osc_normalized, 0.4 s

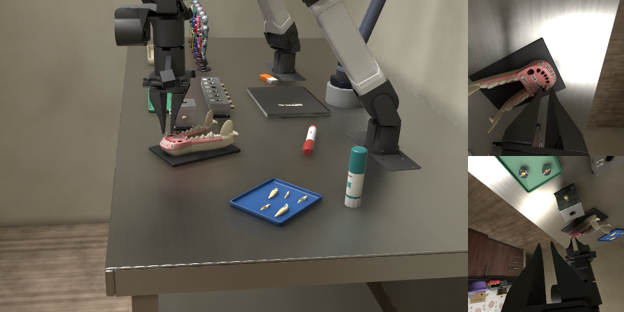R 453 9 154, 24 52 -82, -91 42 0, 15. L 479 256 53, -2 2 -100, 95 -30 -3, 12. Camera 616 1250 425, -24 -89 -39, -97 24 4

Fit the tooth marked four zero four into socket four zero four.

[0.000, 0.000, 0.000, 0.000, 0.000, 0.000, 0.61, -0.013, 0.035, 0.086, 0.001, -0.018, 0.090, 0.67]
